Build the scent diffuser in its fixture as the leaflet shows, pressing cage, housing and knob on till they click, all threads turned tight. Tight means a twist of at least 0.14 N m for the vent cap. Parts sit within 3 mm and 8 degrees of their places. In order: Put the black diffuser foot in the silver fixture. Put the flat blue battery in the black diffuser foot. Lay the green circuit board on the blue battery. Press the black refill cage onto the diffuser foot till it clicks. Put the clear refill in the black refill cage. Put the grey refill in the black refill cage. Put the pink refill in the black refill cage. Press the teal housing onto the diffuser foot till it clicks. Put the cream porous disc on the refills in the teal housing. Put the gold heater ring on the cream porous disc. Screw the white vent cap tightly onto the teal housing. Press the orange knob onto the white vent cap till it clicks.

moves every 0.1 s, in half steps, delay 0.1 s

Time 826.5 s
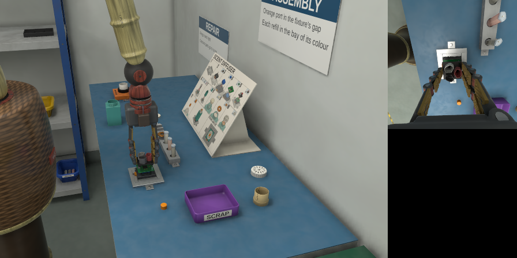C527 R463649496500600500595500530049e432479489

hold
hold
R500498494
hold
hold
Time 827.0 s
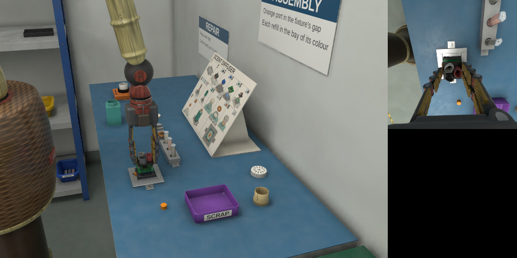C527 R463649495500600500595500530049e432479488

hold
R498498498
R498502498
R496506498
R496508498
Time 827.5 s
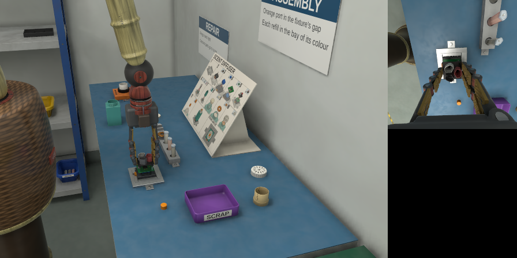C527 R463649495500600500595500530049e432480488

R498508498
R500508498
R498508498
R498508498
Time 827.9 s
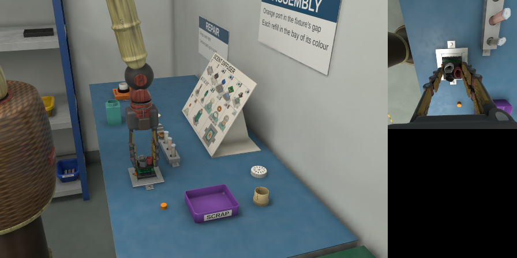C527 R463652495500600500595500530049e433482489

R498508498
R498506498
hold
hold
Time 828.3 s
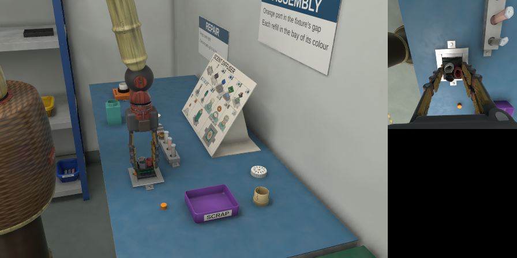C527 R463653495500600500595500530050e434483489

R498506498
R498512498
R498516498
R498520498
R498520498
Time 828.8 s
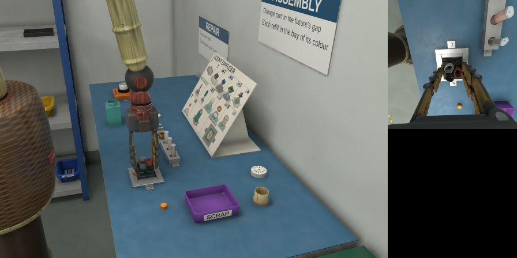C527 R463653495500600500595500530050e435483489

R498522498
hold
R496524498
hold
hold
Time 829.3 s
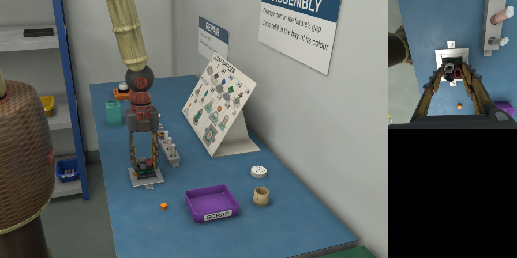C527 R463653495500600500595501530050e435484489

R496508498500502500511
R494496496
R494494496
hold
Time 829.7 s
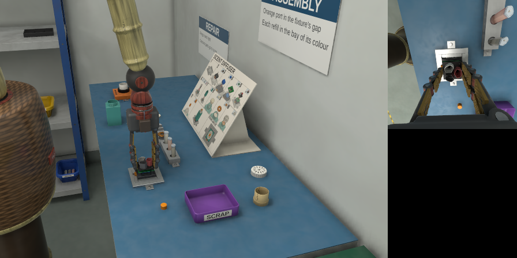C527 R463653495499600500596501529050e435483489

hold
hold
hold
hold
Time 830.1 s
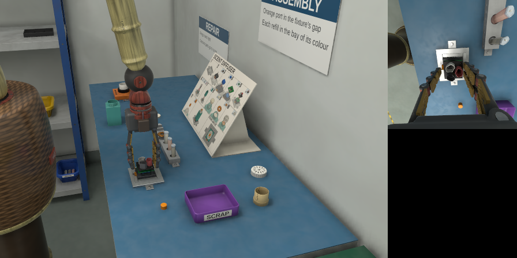C527 R462653495499600500596501529061e434483489

hold
hold
hold
R498472498
R498448500
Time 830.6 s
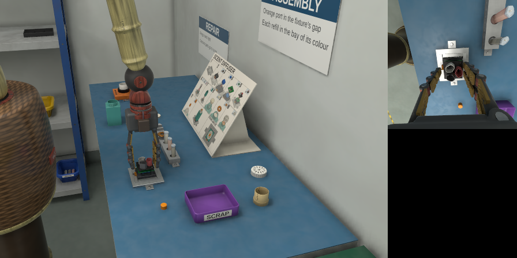C527 R462653495499600500596501529061e434483489

R502442508
R501456518500502500500
R509466538500506500500
R516468557500510500500
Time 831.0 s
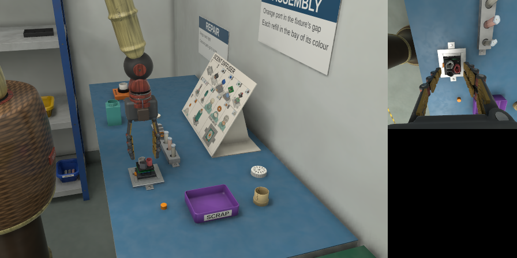C527 R463644497500600500596500528061e429475489

R523468581502516500500
R527468597502522500500
R530472613502528500500
R530478621502530500500
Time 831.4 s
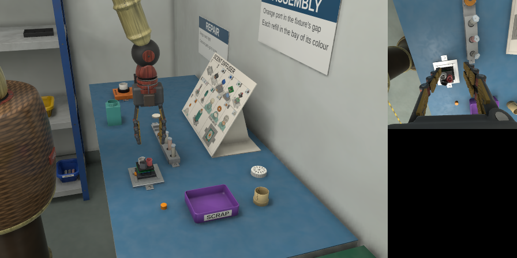C527 R467638512500600500598500518061e426473497

R530486617502528500500
R527492605502524500500
R523500585502518500500
R516508565502512500500
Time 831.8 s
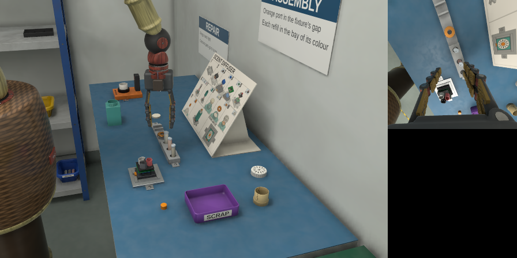C527 R474635538500600499600500497061e426477511

R511518540502506498500
R505522522
R502516508
R500508502502500500500
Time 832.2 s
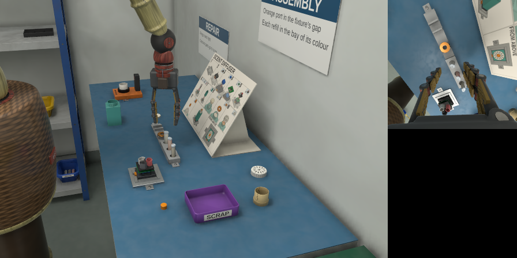C527 R476639546500600500600500493061e428482516

hold
hold
hold
R496512500500500500468
